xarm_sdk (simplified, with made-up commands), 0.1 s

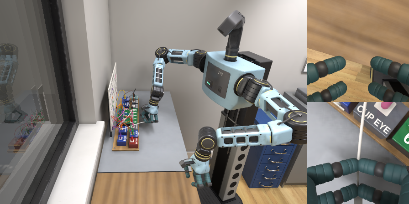R 429 -195 47, 29 11 -95, 36 -93 0, 0, tips 19 -4 109, 19 6 109, -19 6 108, -19 -6 108. L 434 380 135, 12 0 -99, 0 -100 0, 27, tips 19 22 109, 19 -21 109, -19 -22 109, -19 21 109. Base. Camera 839 910 854, -33 -81 -48, -93 35 4
right.set_servo_cartesian([429.3, -195.2, 46.7, 179.8, -18.1, 21.1])
right.set_gripper_position(0)
right.move_thumb(18.6, -4.4, 109.3)
right.move_index(18.6, 6.3, 109.2)
right.move_middle(-18.6, 6.2, 108.0)
right.move_ring(-18.6, -6.3, 107.9)
left.set_servo_cartesian([434.4, 379.7, 135.2, 180.0, -6.9, 0.2])
left.set_gripper_position(204)
left.move_thumb(18.5, 21.6, 109.4)
left.move_index(18.6, -21.4, 109.2)
left.move_middle(-18.6, -21.6, 108.8)
left.move_ring(-18.6, 20.9, 109.0)
base.move(0.0, 0.0, 0.0)

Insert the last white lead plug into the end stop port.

right.set_servo_cartesian([429.7, -195.3, 46.4, 179.8, -18.0, 21.1])
right.set_gripper_position(2)
right.move_thumb(18.6, 6.7, 99.3)
right.move_index(18.6, -9.8, 95.2)
right.move_middle(-18.6, -7.9, 96.0)
right.move_ring(-18.6, 6.7, 95.9)
left.set_servo_cartesian([434.5, 379.7, 135.2, 179.9, -6.9, 0.2])
left.move_thumb(18.5, 22.3, 109.1)
left.move_index(18.6, -21.4, 109.3)
left.move_middle(-18.6, -22.1, 108.9)
